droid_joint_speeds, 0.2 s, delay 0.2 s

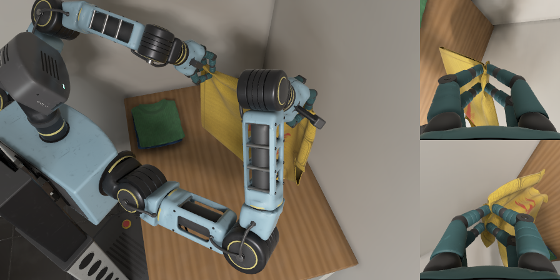R joints 155 86 -94 109 -92 109 29, 385 -456 496, 69 -16 -71, -69 15 -71, 0, tips 17 -5 131, 19 10 131, -19 0 129, -19 -16 129. L joints 134 -9 -89 78 -90 82 78, 443 -172 423, 69 -16 -71, 69 -15 70, 0, tips 19 -1 129, 19 -17 129, -19 -20 129, -19 -4 128. Torso joints 668. Base. Camera -121 -551 1033, 48 32 -82, 56 -83 1

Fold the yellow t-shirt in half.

[0.02, 0.07, 0.06, 0.12, -0.09, 0.08, 0.11, 1.00, 0.000, 0.000, 0.000, 0.000, 0.000, 0.000, 0.000, 0.000, 0.000, 0.000, 0.000, 0.000, -0.06, 0.00, -0.02, -0.05, -0.07, -0.14, -0.17, 1.00, 0.000, 0.000, 0.000, 0.000, 0.000, 0.000, 0.000, 0.000, 0.000, 0.000, 0.000, 0.000, 0.000, 0.000, 0.000, 0.00]
